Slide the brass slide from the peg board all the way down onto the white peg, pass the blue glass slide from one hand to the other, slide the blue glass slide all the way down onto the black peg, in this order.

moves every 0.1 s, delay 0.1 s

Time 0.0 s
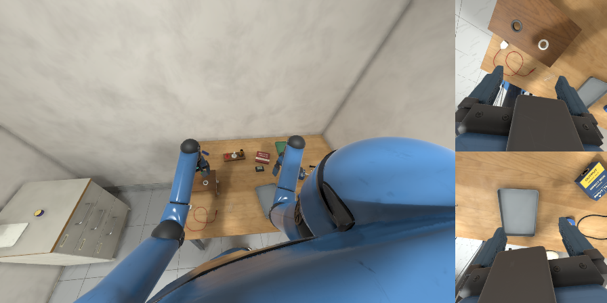C550 R581681365500600500589500546094e556646293 L466672350500600500589500546094e458631272

hold
B501499496
B503496486
B506491472
B509487459
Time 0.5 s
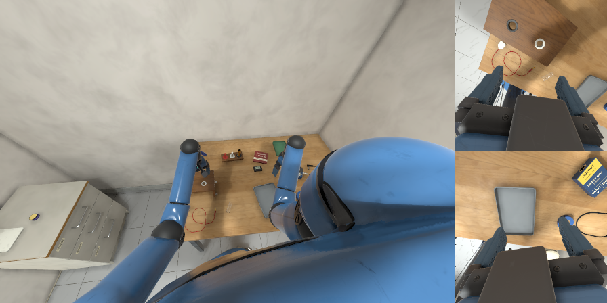C550 R582681366501600500589499546094e558646294 L467672350500600500589500546094e459631274

B512483447
B514480438
B514478432
R501500500 B514478429
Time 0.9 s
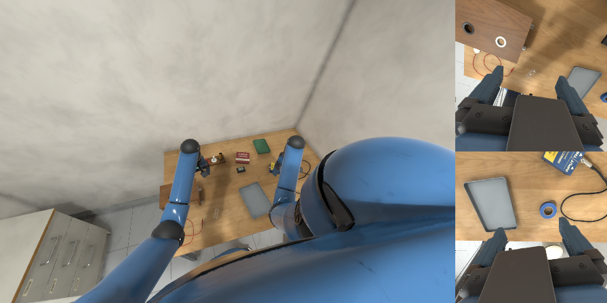C550 R581681365500600500589500546094e557646292 L466672349500600500589500546094e458631272

B515477428
B515478430
B513480436
B511483444
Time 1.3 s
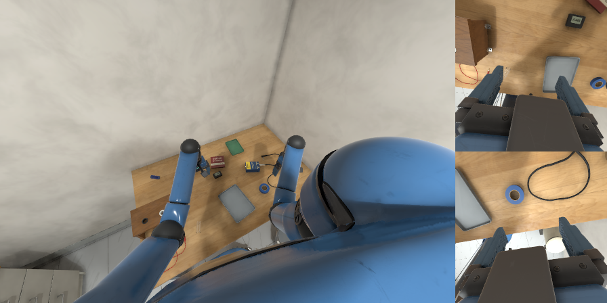C550 R581681365500600500589500546094e556646293 L466672350500600500589500546094e457631272

B510486454
B508490466
B504494481
hold
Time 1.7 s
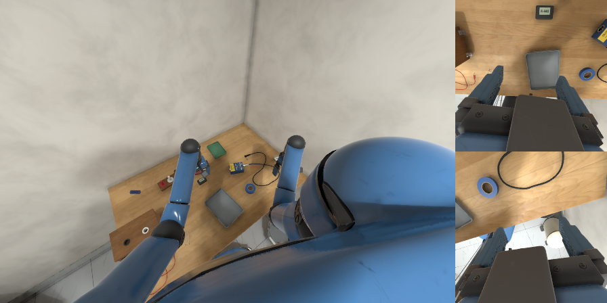C550 R581682365500600500589500546094e556646292 L466672349500600500589501546094e457631272

hold
hold
hold
hold
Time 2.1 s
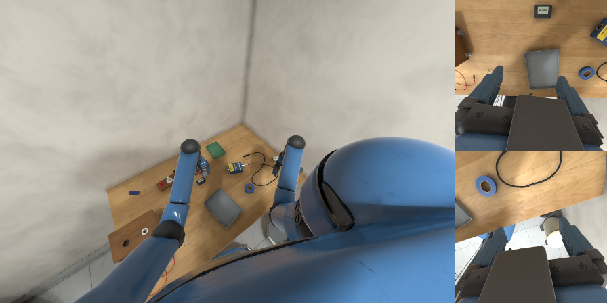C550 R581681366500600500589500546094e557646294 L467672350500600500589500546094e458631273

hold
hold
L500499499
hold
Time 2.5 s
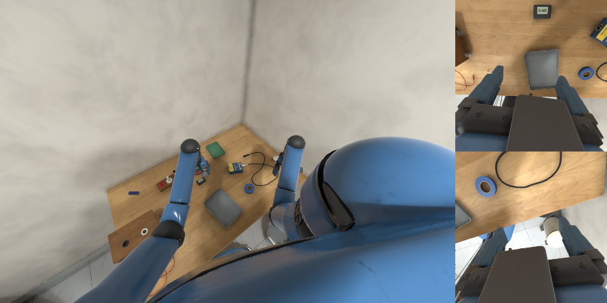C550 R581681365500600500589500546094e556646293 L466672350500600500589500546094e457631272

hold
R495498504500499500460 L495499502500499500460
R490496511501499500460 L490497505500497501460
R481494519502498500460 L482495508501494501460
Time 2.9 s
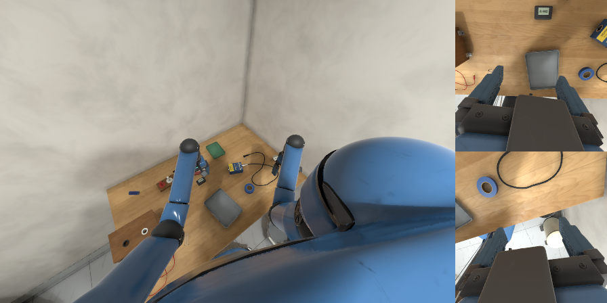C550 R580681367500600500589500546094e556646294 L465671351500600500588500547094e457631273

R473491525503497500500 L474494510501492501500
R466488532503496500460 L467492513501490501500
R461487535503496500472 L462490514502489502465
R457486534504495500500 L460489513502489502500
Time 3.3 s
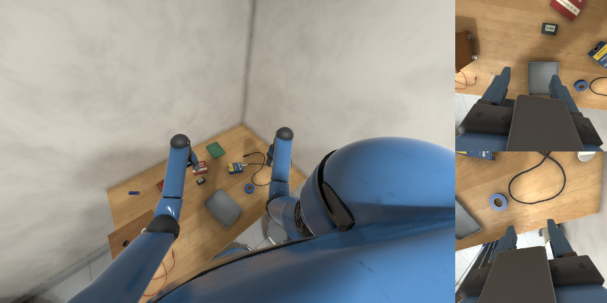C550 R565676381500600505586497551054e553643303 L451668356497600502580501560056e452628277

R455485532504495501500 L460489512502489502500
R454484529504496501500 L460489510502489502500
R453484526504496501500 L460489509501489502500
R451484523503496501500 L460489507501489502500
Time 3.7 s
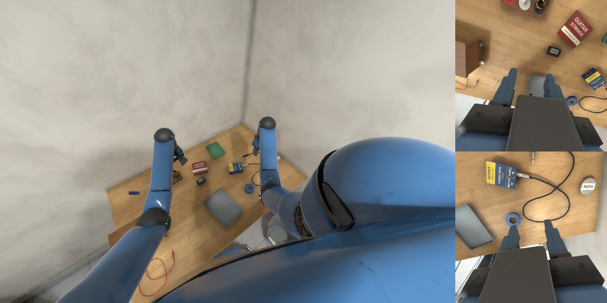C550 R544669394499599510582495557042e546638312 L433663360494600503569502572050e444623281

R450483521503496502500 L460488506502489503500
R450483518504495502500 L459489505502489503500
R449483515504495502500 L459488503501489502500
R448483511503496502500 L459488501501489502500
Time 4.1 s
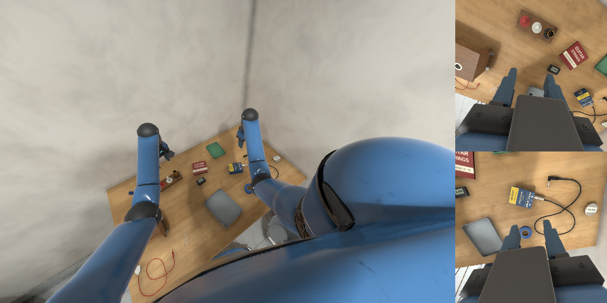C550 R525663401497599514579494561042e540634318 L417659363491599504557502582050e439620284

R447482509502496502500 L459488500502489502500
R447482507503496503500 L459488498502489502500
R446481505503496503500 L459488497501490503500
R447482502502496502500 L460488496501490503500
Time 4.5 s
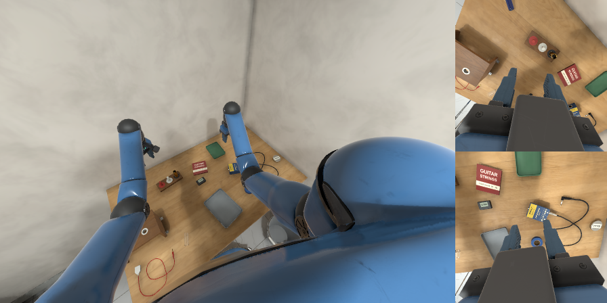C550 R498654405492598518575494566042e527627324 L397653362487599504541502591050e429614286

R447481499502496503500 L460488494501489502500
R447481496502496503500 L460487493501489502500
R447481493502496503500 L460487492501490502500
R447481491502496503500 L460487490501490502500
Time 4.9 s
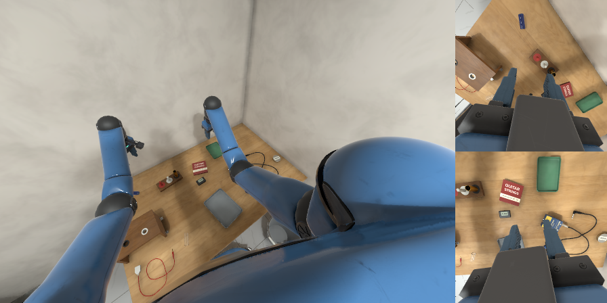C550 R477647404488597520571495570042e519622326 L381649360483599503528502596050e422611286

R447480489502496503500 L461488489501490503500
R448480487502497503500 L461487488501490503500
R450480485501497504500 L462487487501490502500
R451480482501496504500 L466488488501491502500
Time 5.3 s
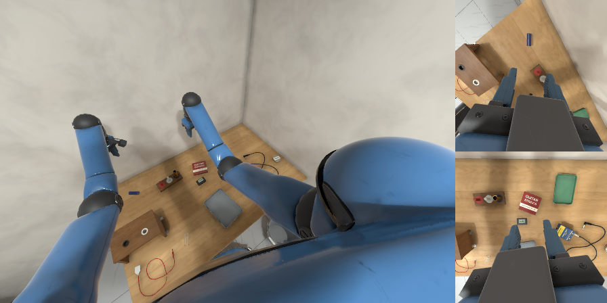C550 R452638398482596522567496574042e505614326 L362643354480598501510501599050e412604286

R452480479501496503500 L472491489501493502500
R452480477501496503500 L480493492501495502500
R453480477501496504500 L488495495500497501500
R458482479500497504500 L495497498
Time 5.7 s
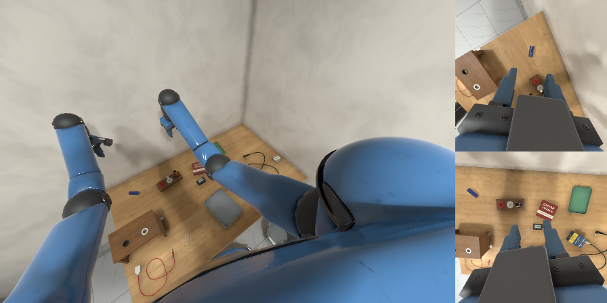C550 R430629388476595522563498578042e494608323 L352640350478597500502500600050e408601285

R465485482500497503500
R475489487 L501499500
R485493492500499501500
R493496496500499501500
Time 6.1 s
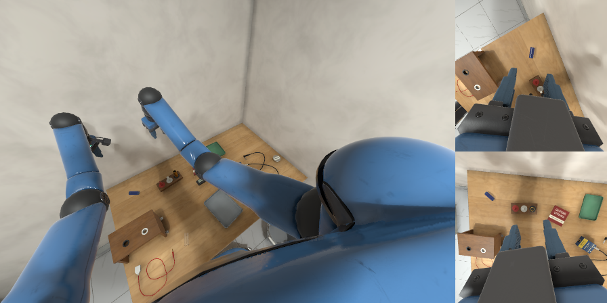C550 R418624382473594521561500580042e488602320 L352639350477597500502500600050e407601285

L500500500
R500499500
hold
hold
R501502500 L500501500
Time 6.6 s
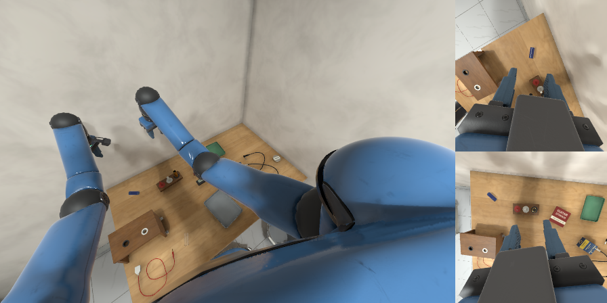C550 R418624382472594521560500580042e488602320 L352639350477597500502500600050e407601285

R501505500e500506500 L501505500e500507499
R500509500e500511500 L501509499e500512499
R500513500e500514500 L500513500e500516500
R500516500e500517500 L499516500e500517500
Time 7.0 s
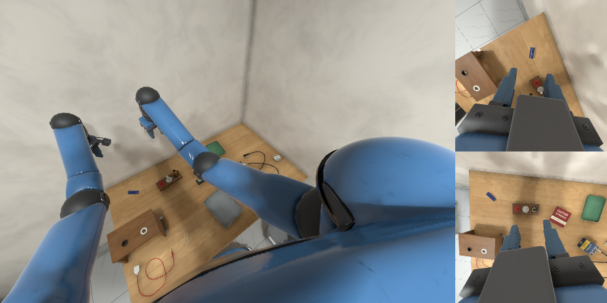C550 R418624382472594521560500580042e488602321 L352639350477597500502500600050e407601285

R500520500e500521499 L500521500e500521499
R500523500e501523499 L500523500e501523499
R500527499e501525499 L501526500e501524499
R500526499e501524499 L501526500e501524499
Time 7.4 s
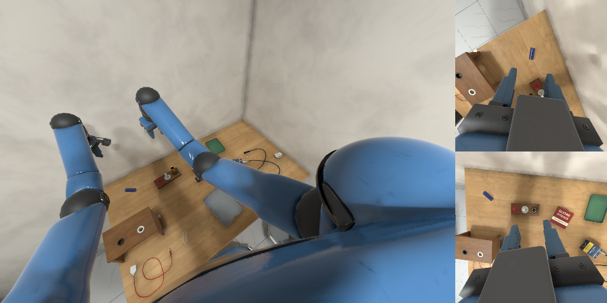C550 R418625382472594521560500580042e488601320 L352640350477597500502500600050e407600285

R501524500e501523499 L500524500e500523499
R501521500e500522500 L500521499e500522499
R500520500e500521500 L500520499e500522499
R500520499e500521500 L500520500e500522500
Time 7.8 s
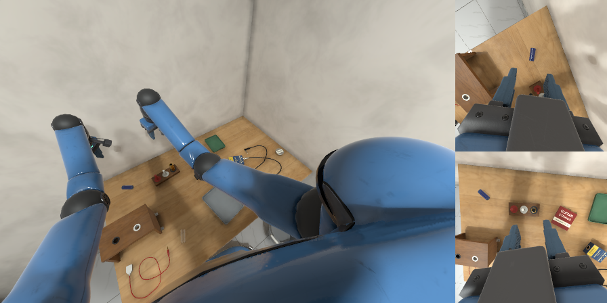C550 R418625382472594521560500580042e488603320 L352641350477597500502500600050e407601285

R500523499e500523499 L500522500e500522500
R500522500e500522500 L500521500e500522500
R500521500e500522500 L500521500e500523499
R501521500e500522500 L500521500e500523499
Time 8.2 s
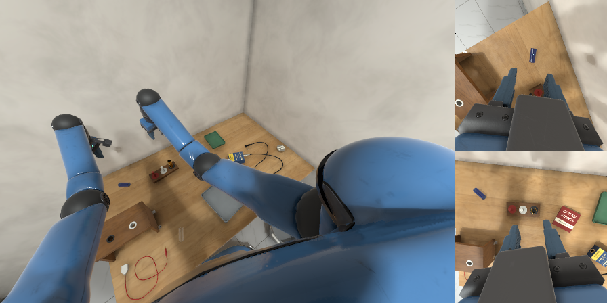C550 R418625382472594521560500580042e488602320 L352641350477597500502500600050e407600285

R501522499e500523500 L501522499e500523499
R500522500e500522499 L501522499e501523499
R500522500e500522499 L500522500e500522500
R500522500e500522500 L500522500e500522500
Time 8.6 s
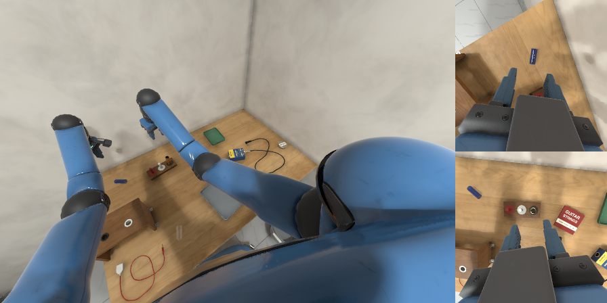C550 R418626382472594521560500580042e488602320 L352641350477597500502500600050e407600285

R500522499e500523500 L500522500e500522500
R500521499e500522500 L500522500e500523500
R501521500e500522500 L500521500e500522500
R501520500e500521500 L500520500e500522500
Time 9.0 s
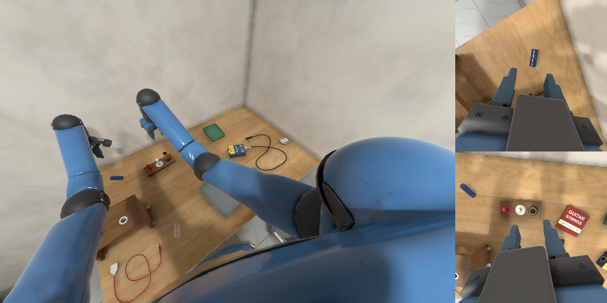C550 R418626382472594521560500580042e488603320 L352641350477597500502500600050e407601285

R500521500e500522500 L501521500e500522500
R500522500e500522500 L501522500e500523499
R500523500e500523499 L500522499e500523499
R500522499e500523499 L500522499e500523499
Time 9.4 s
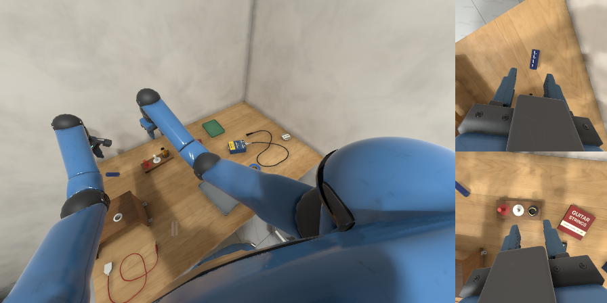C550 R418626382472594521560500580042e488603320 L352641350477597500502500600050e407601285

R500521499e500522500 L500521500e500522500
R500521500e500522500 L500521500e500522500
R501520500e500521500 L500520500e500522500
R501517500e500520500 L500517500e500521500
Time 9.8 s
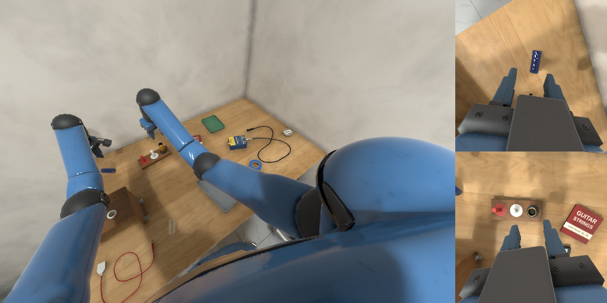C550 R418625382472594521560500580042e488603320 L352641350477597500502500600050e407601285

R500513500e499516501 L500513500e500517500
R500509500e499511500 L500509500e500512500
R500505499 L500505500
hold
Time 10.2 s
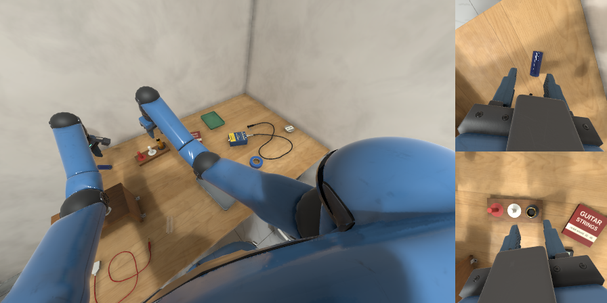C550 R418624382472594521560500580042e488602320 L352639350477597500502500600050e407600285

hold
hold
hold
R499504501
R498509502
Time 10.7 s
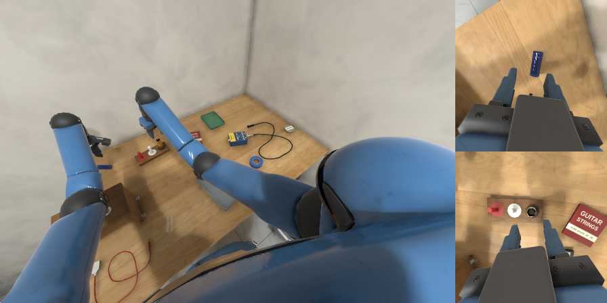C550 R418624381472594521560500580042e488602320 L352639350477597500502500600050e407601285

R496516504
R494522506
R492527507
R491530507
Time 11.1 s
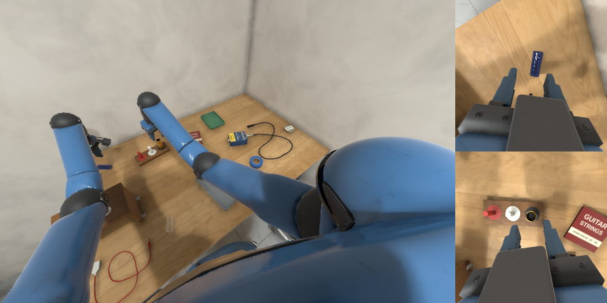C550 R416631383472594521560500580042e488602320 L352639350477597500502500600050e407601285

R492528507
R493523506
R495516504
R497511502
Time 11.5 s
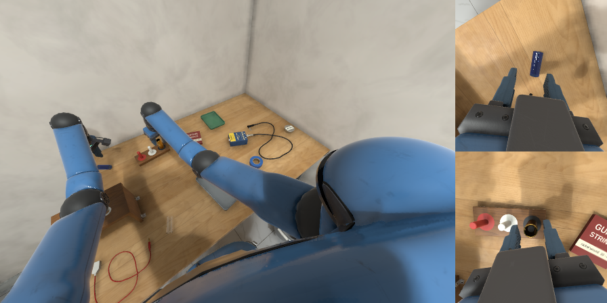C550 R412644387472594521560500580042e487600321 L352639350477597500502500600050e407601285

hold
hold
hold
R500500500
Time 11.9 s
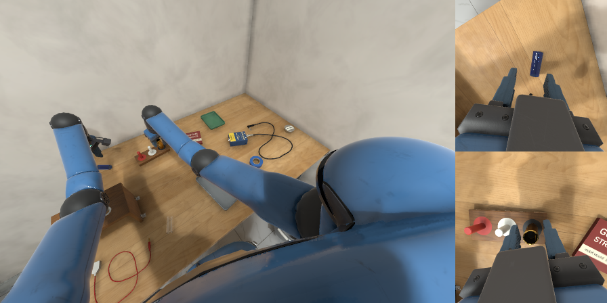C550 R411646387472594521560500580042e487599321 L352639350477597500502500600050e407601285

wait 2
R500500500500500500460
R500500499500500500460
R500499499500500500460
R500499500500500500466
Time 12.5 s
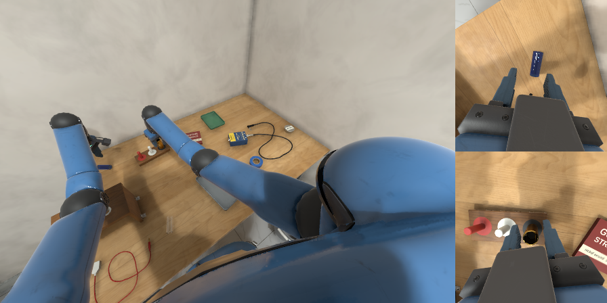C550 R411646387472594521560500580027e487599321 L352639350477597500502500600050e407601285

hold
hold
hold
R501496499
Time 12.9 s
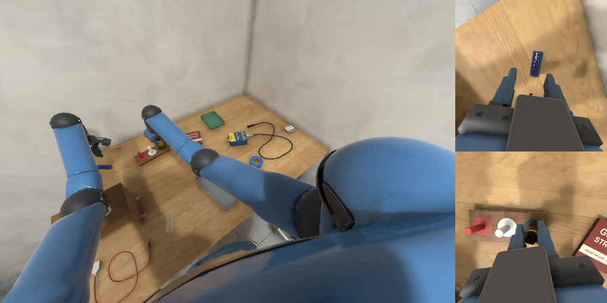C550 R411646387472594521560500580024e487599321 L352639350477597500502500600050e407601285

R500492499
R500486500
R500480500
R500478500
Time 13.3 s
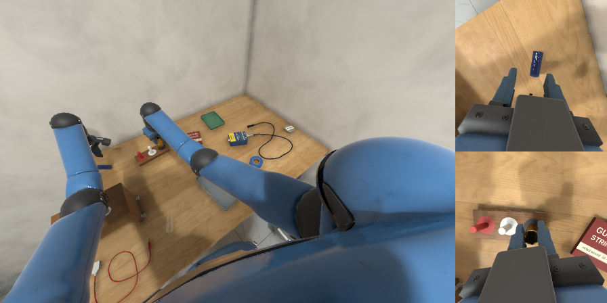C550 R411640387472594521560500580024e486598322 L352640350477597500502500600050e407601285

R500478499
R498479497
R494482494
R486488488
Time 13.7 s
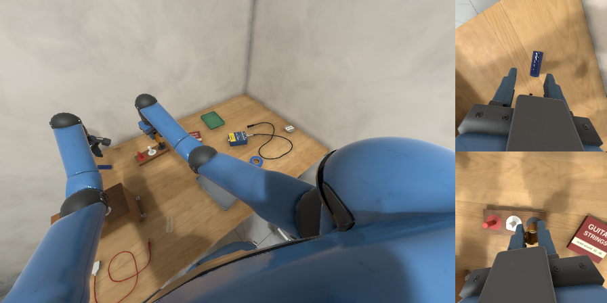C550 R411632386472594521560500580024e485596322 L352640350477597500502500600050e407601285

R481494483
R481499483
R484503485
R490505491
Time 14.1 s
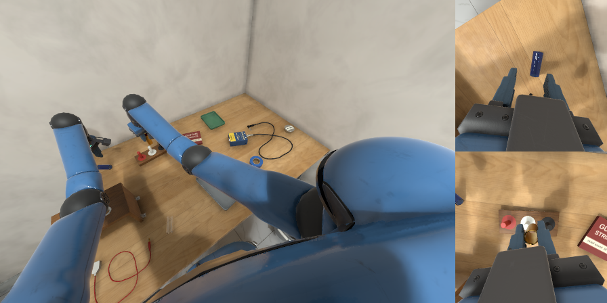C550 R403631380472594521560500580024e481592319 L352640350477597500502500600050e407601285

R495505496
hold
hold
hold
